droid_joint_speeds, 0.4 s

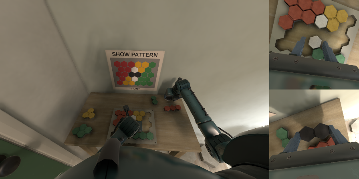R joints 19 25 -5 88 17 -83 22, 534 -378 61, 38 -14 -91, -33 -94 0, 81. L joints 13 -1 -55 106 -8 -95 44, 372 -47 64, 43 -8 -90, -18 -98 0, 50. Torso joints 473. Base. Head -11 44. Camera 110 -17 606, 71 -14 -69, -20 -98 0

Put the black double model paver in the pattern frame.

[-0.17, -0.17, -0.17, 0.46, -0.21, -0.25, 0.26, 0.36, -0.09, 0.09, 0.22, 0.14, -0.16, -0.21, 0.36, 0.55, 0.001, 0.000, 0.000, 0.000, 0.00, 0.00]
